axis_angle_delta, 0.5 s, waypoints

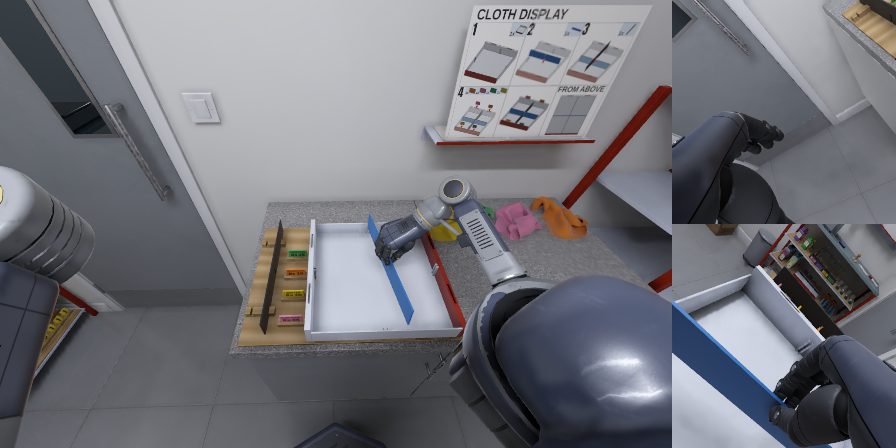R 406 -346 114, 8 8 -99, 20 97 10, 0, tips 14 40 124, 20 53 125, 4 52 125, -12 52 122, -27 49 109. L 357 382 264, 0 0 -100, -94 34 0, 96, tips 15 12 123, 21 -106 124, 4 -106 125, -13 -107 122, -28 -104 102. Base. Head -26 44. Camera 107 -38 646, 64 -32 -70, -44 -90 0

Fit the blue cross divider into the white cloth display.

right position: 0.5 1.7 -0.2; rotation: -0.05 -0.16 -0.99 5.5; thumb: 0.6 3.1 -1.6; index: -0.1 -2.4 -1.3; middle: 0.1 -1.0 -0.6; ring: 0.0 -0.3 -0.1; little: 0.0 0.0 0.0
left position: 0.0 0.0 0.0
base: 0.0 0.0 0.0
